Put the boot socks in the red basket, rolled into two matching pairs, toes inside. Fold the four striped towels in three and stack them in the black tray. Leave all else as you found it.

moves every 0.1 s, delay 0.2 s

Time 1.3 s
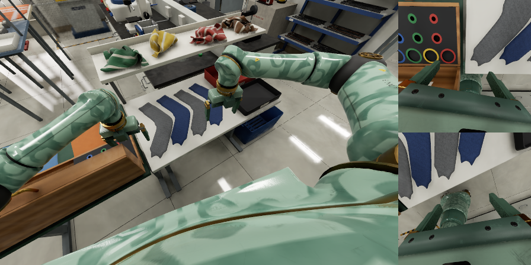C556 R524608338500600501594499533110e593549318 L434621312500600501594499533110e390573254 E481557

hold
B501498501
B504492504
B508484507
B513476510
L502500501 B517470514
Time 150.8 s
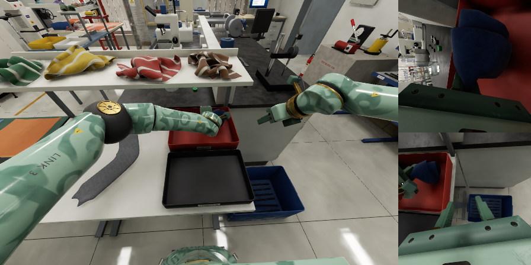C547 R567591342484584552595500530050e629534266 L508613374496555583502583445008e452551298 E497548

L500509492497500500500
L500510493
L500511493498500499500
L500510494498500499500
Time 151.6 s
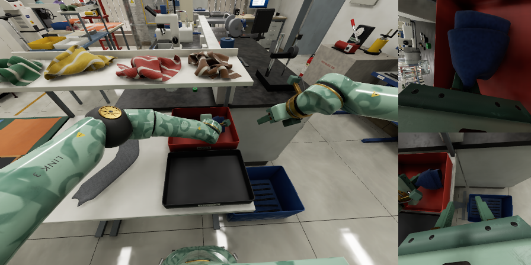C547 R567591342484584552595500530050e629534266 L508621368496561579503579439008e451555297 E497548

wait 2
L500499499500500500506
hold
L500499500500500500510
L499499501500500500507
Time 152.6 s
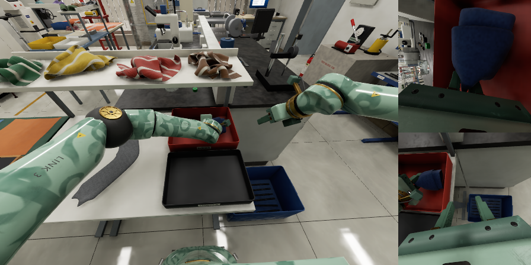C547 R567591342484584552595500530050e629534266 L508621368496562579503579438027e451555297 E497548

L491498500e493494502
L488498500
L486497500
L486498500
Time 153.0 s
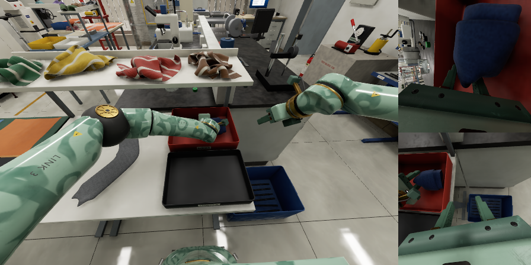C547 R567591342484584552595500530050e629534266 L504620369496562579503579439033e448552298 E497548

L489498500
L492498500
L495499500
hold
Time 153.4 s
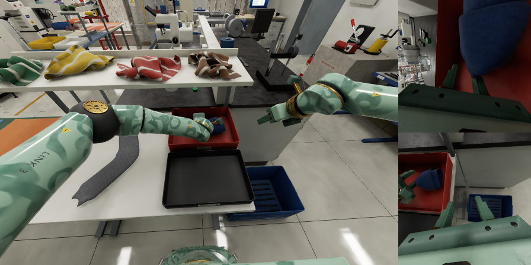C547 R567591342484584552595500530050e629534266 L500620369496562579503579438033e444552299 E497548

hold
hold
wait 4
L500496498500500500503
L499491496501500500504
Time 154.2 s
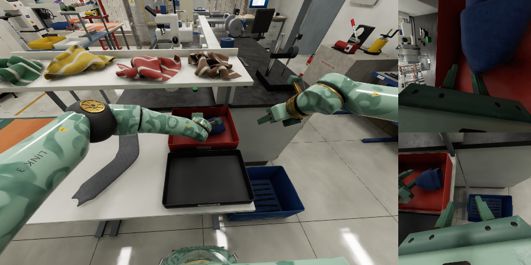C547 R567591342484584552595500530050e629534266 L498620369496562579503579438033e443551299 E497548

L497484494
L496478492501500500500
L496474491502500500500e489481501
L496474490502500500505e491480501
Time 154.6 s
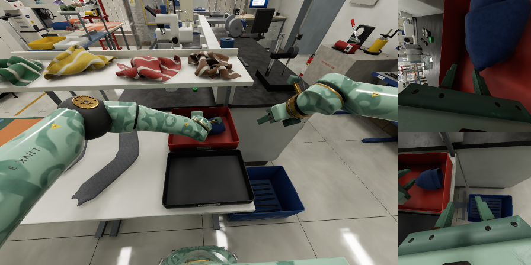C547 R567591342484584552595500530050e629534266 L497614367496561579503580439037e440547299 E497548

L495476487
L494479484
L493483481499500500500
L493486477497500500505
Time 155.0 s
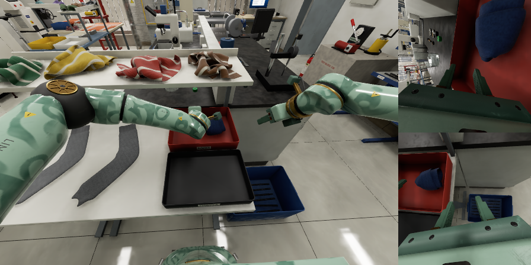C547 R567591342484584552595500530050e629534266 L495604361496559581503581441042e435540299 E497548

L493486476497499500500
L494486476497499500503
L493487476497500500500
L492487476497500500503e488482496
